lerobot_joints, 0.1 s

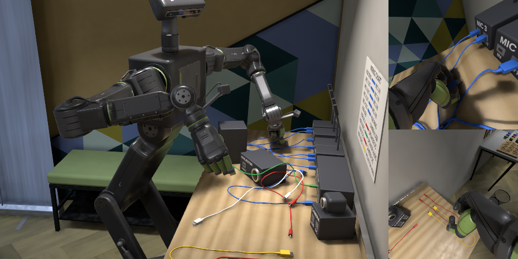R joints 119 95 -108 125 -109 72 -82, 424 -392 289, 28 46 -84, 60 -77 -22, 8, tips 18 31 106, 18 64 108, 6 44 74, -10 40 66, -21 39 60. L joints 79 77 -127 108 -140 78 -12, 308 525 1, 20 9 -97, 34 -94 -2, 5, tips 19 -32 108, 18 -58 109, 6 -45 63, -10 -42 56, -22 -42 51. Torso joints 464. Base. Camera 823 -1386 794, -43 84 -35, 89 45 0
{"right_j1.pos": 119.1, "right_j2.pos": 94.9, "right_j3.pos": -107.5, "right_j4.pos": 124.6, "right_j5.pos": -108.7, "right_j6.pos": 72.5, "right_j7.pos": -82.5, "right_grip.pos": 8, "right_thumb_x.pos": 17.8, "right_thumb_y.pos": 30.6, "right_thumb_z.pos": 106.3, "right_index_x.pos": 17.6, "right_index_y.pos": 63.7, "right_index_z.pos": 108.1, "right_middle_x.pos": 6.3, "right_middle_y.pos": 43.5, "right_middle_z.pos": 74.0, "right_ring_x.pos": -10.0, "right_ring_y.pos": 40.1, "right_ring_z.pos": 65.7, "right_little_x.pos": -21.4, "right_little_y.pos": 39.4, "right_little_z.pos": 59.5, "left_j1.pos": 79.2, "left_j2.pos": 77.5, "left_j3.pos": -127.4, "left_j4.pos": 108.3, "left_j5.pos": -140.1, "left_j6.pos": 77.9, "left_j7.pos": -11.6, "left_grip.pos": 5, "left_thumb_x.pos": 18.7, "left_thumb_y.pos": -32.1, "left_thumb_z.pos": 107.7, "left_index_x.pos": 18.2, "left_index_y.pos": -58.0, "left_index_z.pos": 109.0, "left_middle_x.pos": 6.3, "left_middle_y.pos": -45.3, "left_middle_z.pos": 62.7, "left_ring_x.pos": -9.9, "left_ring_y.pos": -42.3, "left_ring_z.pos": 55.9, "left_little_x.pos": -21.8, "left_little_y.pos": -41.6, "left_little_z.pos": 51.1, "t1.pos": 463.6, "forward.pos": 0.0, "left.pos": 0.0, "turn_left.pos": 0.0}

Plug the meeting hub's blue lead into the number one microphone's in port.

{"right_j1.pos": 119.1, "right_j2.pos": 94.9, "right_j3.pos": -107.5, "right_j4.pos": 124.6, "right_j5.pos": -108.7, "right_j6.pos": 72.5, "right_j7.pos": -82.5, "right_grip.pos": 8, "right_thumb_x.pos": 17.7, "right_thumb_y.pos": 30.8, "right_thumb_z.pos": 106.3, "right_index_x.pos": 17.5, "right_index_y.pos": 63.4, "right_index_z.pos": 108.1, "right_middle_x.pos": 6.2, "right_middle_y.pos": 43.7, "right_middle_z.pos": 74.3, "right_ring_x.pos": -10.2, "right_ring_y.pos": 39.8, "right_ring_z.pos": 65.9, "right_little_x.pos": -20.7, "right_little_y.pos": 39.5, "right_little_z.pos": 58.8, "left_j1.pos": 79.2, "left_j2.pos": 77.4, "left_j3.pos": -127.4, "left_j4.pos": 108.3, "left_j5.pos": -140.0, "left_j6.pos": 77.8, "left_j7.pos": -11.6, "left_grip.pos": 0, "left_thumb_x.pos": 20.7, "left_thumb_y.pos": -55.4, "left_thumb_z.pos": 93.2, "left_index_x.pos": 23.3, "left_index_y.pos": -37.5, "left_index_z.pos": 93.8, "left_middle_x.pos": 6.3, "left_middle_y.pos": -44.6, "left_middle_z.pos": 62.7, "left_ring_x.pos": -10.0, "left_ring_y.pos": -42.2, "left_ring_z.pos": 56.0, "left_little_x.pos": -21.1, "left_little_y.pos": -40.8, "left_little_z.pos": 51.6, "t1.pos": 463.6, "forward.pos": 0.0, "left.pos": 0.1, "turn_left.pos": 0.0}
